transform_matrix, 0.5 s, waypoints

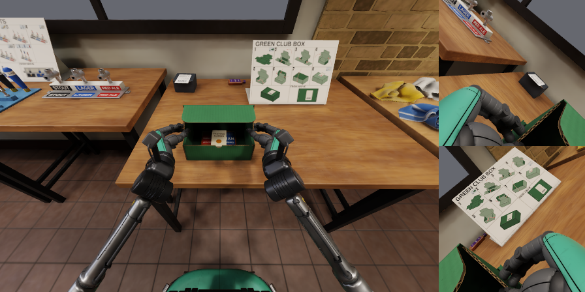R 551 -110 118, 79 56 -24, 58 -81 1, 5, tips 15 37 125, 24 57 126, 8 57 127, -10 43 56, -22 42 51. L 547 116 121, 80 -55 -23, -57 -82 -1, 4, tips 14 -36 125, 24 -55 127, 6 -55 125, -10 -43 56, -22 -41 51. Base. Head 0 34. Camera 181 0 434, 68 0 -73, 0 -100 0
right matrix: 0.191 0.581 0.791 0.551 0.142 -0.814 0.563 -0.110 0.971 0.005 -0.238 0.118; gripper: 0.005; thumb: 0.015 0.037 0.125; index: 0.024 0.057 0.126; middle: 0.008 0.057 0.127; ring: -0.010 0.043 0.056; little: -0.022 0.042 0.051
left matrix: 0.182 -0.569 0.802 0.547 -0.135 -0.822 -0.553 0.116 0.974 -0.008 -0.226 0.121; gripper: 0.004; thumb: 0.014 -0.036 0.125; index: 0.024 -0.055 0.127; middle: 0.006 -0.055 0.125; ring: -0.010 -0.043 0.056; little: -0.022 -0.041 0.051
base: 0.000 0.000 0.000
head: 0.000 0.601

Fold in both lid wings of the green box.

right matrix: 0.199 0.592 0.781 0.552 0.144 -0.806 0.574 -0.108 0.969 -0.002 -0.246 0.115; gripper: 0.000; thumb: 0.017 0.053 0.120; index: 0.022 0.050 0.124; middle: 0.006 0.045 0.121; ring: -0.011 0.042 0.056; little: -0.021 0.041 0.052
left matrix: 0.182 -0.569 0.802 0.547 -0.135 -0.822 -0.553 0.116 0.974 -0.007 -0.227 0.120; gripper: 0.011; thumb: 0.014 -0.032 0.126; index: 0.025 -0.059 0.127; middle: 0.006 -0.058 0.125; ring: -0.011 -0.042 0.057
head: -0.001 0.601
